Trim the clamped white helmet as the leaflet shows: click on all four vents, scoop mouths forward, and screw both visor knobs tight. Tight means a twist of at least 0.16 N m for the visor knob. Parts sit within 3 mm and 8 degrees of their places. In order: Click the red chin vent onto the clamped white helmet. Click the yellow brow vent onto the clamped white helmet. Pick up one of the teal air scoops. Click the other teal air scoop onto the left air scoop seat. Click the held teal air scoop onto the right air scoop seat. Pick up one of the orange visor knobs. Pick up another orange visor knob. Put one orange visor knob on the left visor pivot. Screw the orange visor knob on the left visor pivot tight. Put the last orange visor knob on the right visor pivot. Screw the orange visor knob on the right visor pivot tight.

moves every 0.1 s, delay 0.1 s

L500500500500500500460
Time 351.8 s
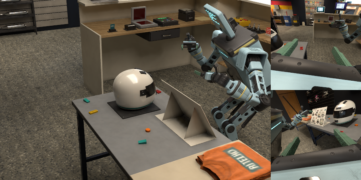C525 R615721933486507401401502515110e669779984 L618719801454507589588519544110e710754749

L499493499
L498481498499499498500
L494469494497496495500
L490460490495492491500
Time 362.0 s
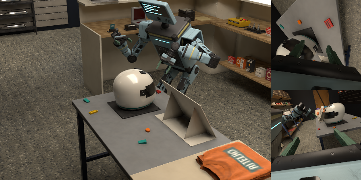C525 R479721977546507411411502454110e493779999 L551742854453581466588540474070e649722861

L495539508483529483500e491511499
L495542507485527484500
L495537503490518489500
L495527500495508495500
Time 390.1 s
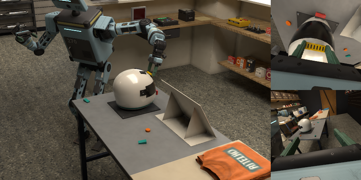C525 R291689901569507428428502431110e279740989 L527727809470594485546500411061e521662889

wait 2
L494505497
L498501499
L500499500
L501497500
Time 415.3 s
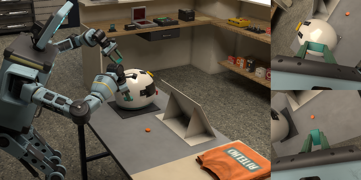C525 R495714684534590527526518405025e437698613 L473695792562579500444544430047e388679843

B540516571
B541516572
B539515568
B535513561
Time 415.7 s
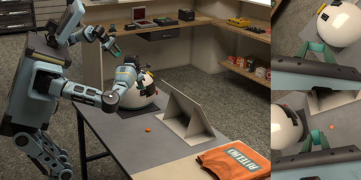C525 R513714726527591533545518413025e471698644 L468695827560579512460543419047e374679858

B530511552
B523509541
B516506528
B508503514
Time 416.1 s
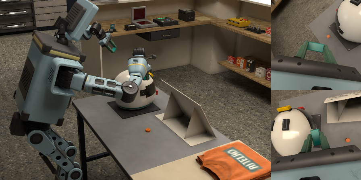C525 R520714760521591537559518421025e492698673 L460695853557579522474543414047e361679867

hold
hold
hold
hold
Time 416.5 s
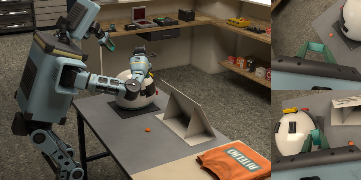C525 R520714765520590538561518423025e495698677 L457695856557579523476543413047e359679868

hold
hold
hold
R499487501500501503500
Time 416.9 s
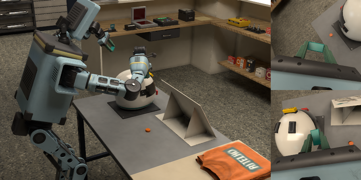C525 R520714765520590537561518423025e495698677 L458695856557579523476543413047e359679868

R498474503500503506500
R492464511500505509500
R485463521500507512500
R479474532500507512500e499472534
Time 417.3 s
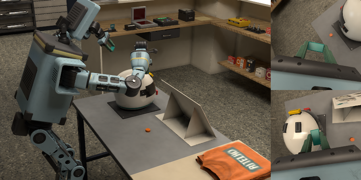C525 R518704767514592537556524420025e495693682 L458695856557579524476543413047e359679868

R477492538499506511500e495481533
R486507531500504507500
R495514521
R500512510
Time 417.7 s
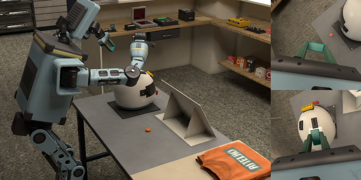C525 R510699781503593536544531416025e494685696 L457695856557579524476543413047e359679868

R500504503500500500500
hold
hold
R507509505500501500500
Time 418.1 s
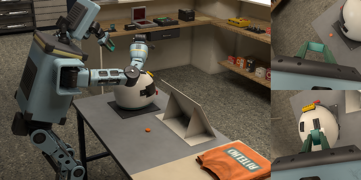C525 R510702784503593536544531416025e493686698 L457695856557579524476543413047e359679868

R513518509
R514520511500501499500
R513518510
R511515509
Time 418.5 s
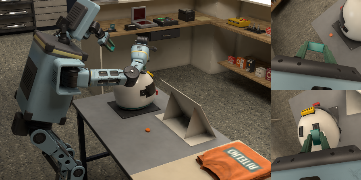C525 R515708787503593536543531415025e492688701 L458695856557579524476543413047e359679868

R509513507
R504509504
R500506501
R498504500
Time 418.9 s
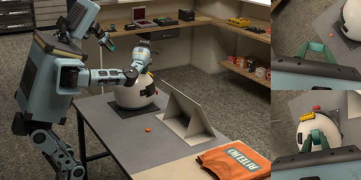C525 R518713790504593536543531415025e491689703 L458695856557579524476543413047e359679868

R498504500
R498504501
R498504501
hold
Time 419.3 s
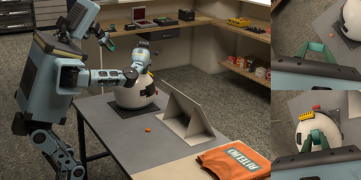C525 R517715790504593536543531415025e491690703 L457695856557579523476543413047e359679868

hold
R498503500
R497505500
R497507501
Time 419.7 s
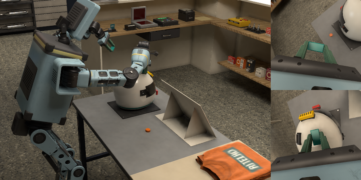C525 R517715791504593536543531415025e491691703 L458695856557579523476543413047e359679868

R496508501
R496509501
R495510501
hold
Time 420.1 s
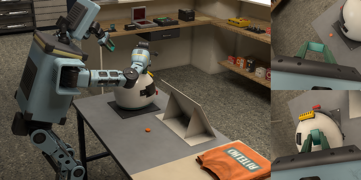C525 R517716791504593537543532415025e491691702 L458695856557579523476543413047e359679868

hold
R498505500
R500501500
R501498500
R502496499
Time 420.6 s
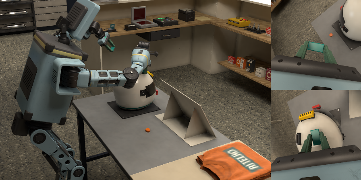C525 R517716791504593537543532415025e491691702 L457695856557579523476543413047e359679868

hold
hold
R501497500499500500519
R501498500
hold
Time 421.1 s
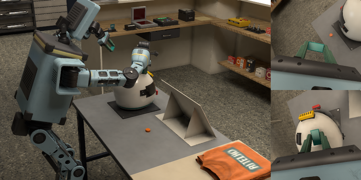C525 R517715791504593536543531415035e491691703 L457695856557579524476543413047e359679868

R500500500500500500500
hold
R501498498
R503490495
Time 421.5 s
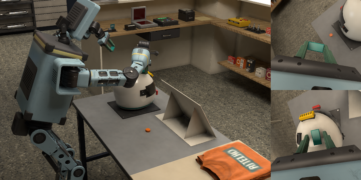C525 R517715791504593536543531415044e491690703 L458695856557579523476543413047e359679868

R505481488
R507481472
R508488457500500500512
R507502450
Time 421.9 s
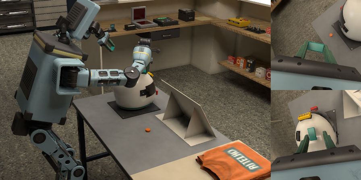C525 R520708782504593536543531415045e493688698 L457695856557579523476543413047e359679868

R504516449
R502525450499499500500
R501528452498498500500
R500530453496497500500
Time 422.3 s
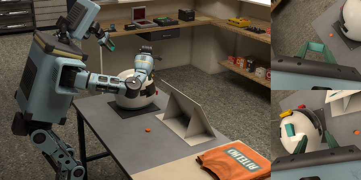C525 R521715760505593536544530415056e495695677 L458695856557579523476543413047e359679868

R500532453495496500500
R500534454493495500500
R500535454492494500500
R499535455491493499500
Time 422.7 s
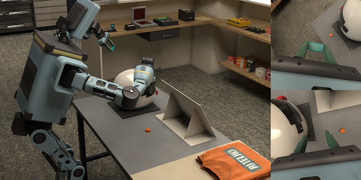C525 R521729739503596528549523416056e493701658 L457695856557579523476543413047e359679868

R499536456491492499500
R499538457490491500500
R499540459489491500500
R499543462489492500500
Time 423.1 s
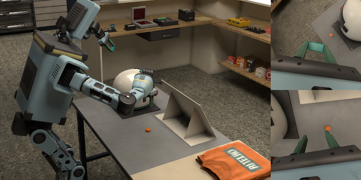C525 R521746720502599514560510420056e488704645 L457695856557579523476543413047e359679868

R499543468490492501500
R500538478492493501500
R500528489495496500500
R499515496
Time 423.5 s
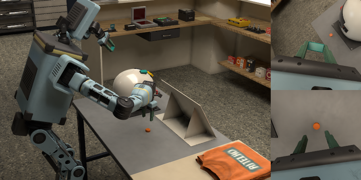C525 R521763708500600501568501427056e485707640 L457695856557579524476543413047e359679868

hold
R500500501
hold
R500502501
R502514501500499500500
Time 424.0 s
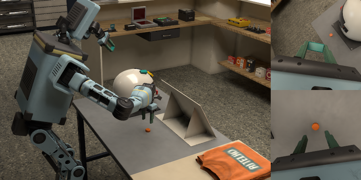C525 R521766707500600500568500427056e484708640 L457695856557579524476543413047e359679868

R503528502
R502533502
R502530502
R501524501
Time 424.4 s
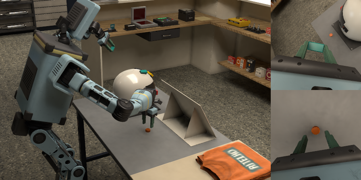C525 R522775708500600499569500428056e483712642 L458695856557579524476543413047e359679868

R501517500
R500510500
R500505500
hold
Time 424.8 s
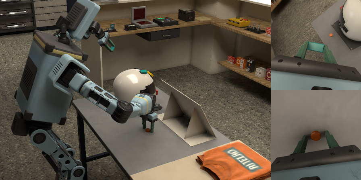C525 R522783708500600500569500428056e482715644 L457695856557579524476543413047e359679868

hold
R500500500
hold
R500500500501500500461
hold
R500500500500500500500
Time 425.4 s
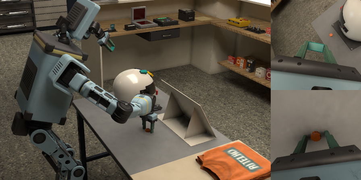C525 R522784708500600500569500428055e482715644 L457695856557579523476543413047e359679868

hold
hold
hold
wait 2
R500488500
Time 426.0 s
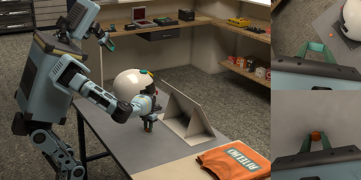C525 R522784708500600500569500428030e482715644 L457695856557579524476543413047e359679868

R500475500
R502463500501498498500
R502456501502496497500
R503451502503494495500
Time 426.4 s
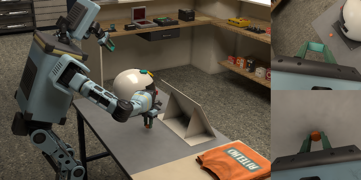C525 R522774708502600501570499429030e483712642 L458695856557579523476543413047e359679868

R504452503504493493500
R505451503504492492500
R505451504505491491500
R505452504505490490500
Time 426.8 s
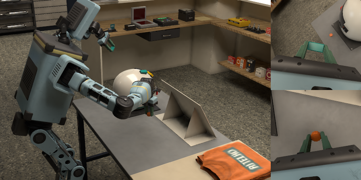C525 R524752709512599507577495436030e484704637 L457695856557579523476543413047e359679868

R506451504504489489500
R506451504504489488500
R506451505504489487500
R507450505504489486500
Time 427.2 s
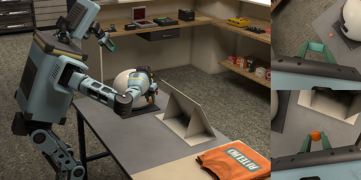C525 R526731711526595516584485449030e484697633 L457695856557579523476543413047e359679868

R507450505503489486500
R507450505503489485500
R506451505503489485500
R505460504502491487500e500486496
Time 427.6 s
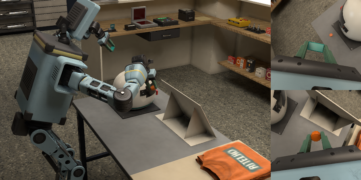C525 R529709713543586527587469462030e485690631 L457695856557579524476543413047e359679868

R504472503501494491500
R502486501500497495500
hold
R500500500
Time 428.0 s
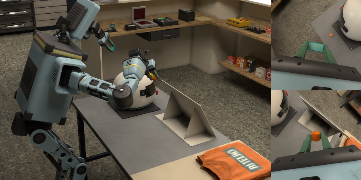C525 R530696715552579533585457470030e485686630 L457695856557579524476543413047e359679868

hold
B499500499
R500500500 B496496493
B489490483
R500500497501500500500 B482483471
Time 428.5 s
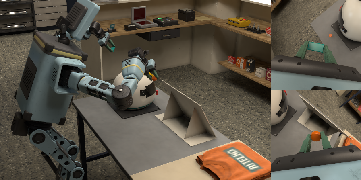C525 R530696712552579531584456469030e484686628 L459696854557579522474543413047e360679868

B475476461
B469472453
B466470448
B466470447
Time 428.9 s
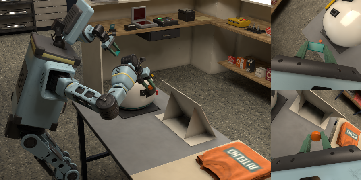C525 R521696676556579525580457458030e467686603 L469695826559579515464543417047e371679855

B467470448
R500500501 B470473452
B475477460
B481482470
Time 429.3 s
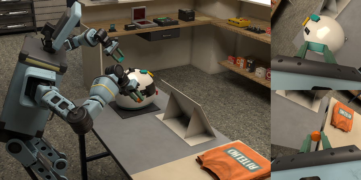C525 R505696636559579517573457446030e440686572 L476695793561579506452543424047e385679836

B488489482
B496496492
B505497492
B513492483
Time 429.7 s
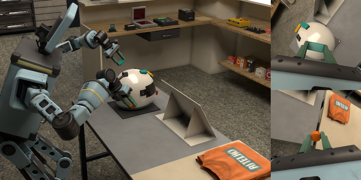C525 R498695624560579514570457443030e427686560 L477695782562579503448544426047e389679827

B521485470
B528478458
B534472448
B539468440
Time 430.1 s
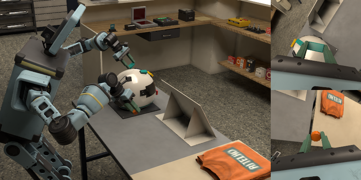C525 R502695604561579507563456436030e426686550 L498695763561579496441543432047e410679819

B543465434
B546463430
B547462428
B547462428
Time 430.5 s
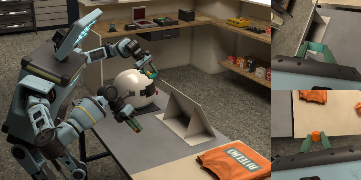C525 R504696561561579495549457425030e417686525 L532695718559579484428543446047e455679792

B545463430
B542465434
B539469440
B534473447
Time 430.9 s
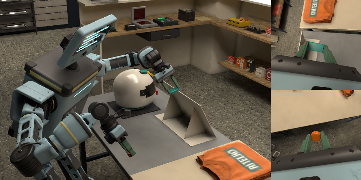C525 R495696518559579482532457416030e403686500 L556695665554579472418543462047e497679753

B528478457
B522484468
B514490480
B506496491
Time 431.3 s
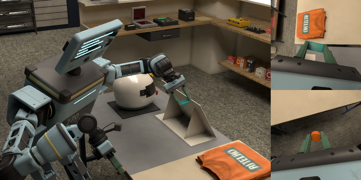C525 R486696494556579475522457412030e391686487 L564695633551579466414543472047e519679724

hold
hold
hold
hold
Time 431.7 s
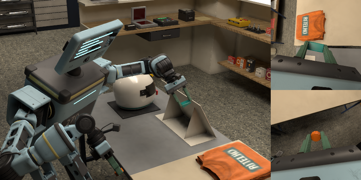C525 R486695494556579474521456412030e390686486 L564695632551579465414543473047e521679721

hold
hold
hold
hold
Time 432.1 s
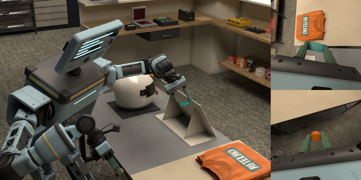C525 R486696494556579475521457412030e390686486 L565695632551579465414543473047e521679721

hold
L497500512
L494499527
L490498541
L488498549
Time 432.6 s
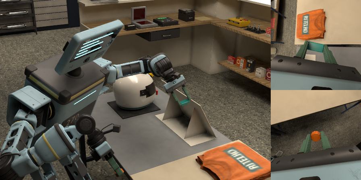C525 R486696493556579475521457412030e390686485 L563695637551579465414544473047e518679726

L488498552
L488498553
L488498552
L488498552
